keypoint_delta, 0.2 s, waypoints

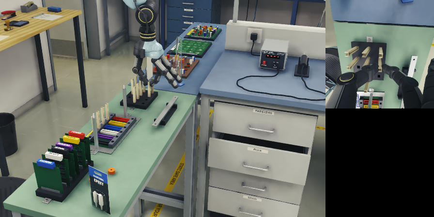R -58 638 1475, 0 100 0, 94 0 -34, 2, tips 0 -13 175, 30 120 161, 0 12 178, -30 123 159. Camera 1470, 0 46 89, 100 0 0

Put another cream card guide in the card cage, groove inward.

R500493500504500499496500502t500528483i500492506m500456470r500492506
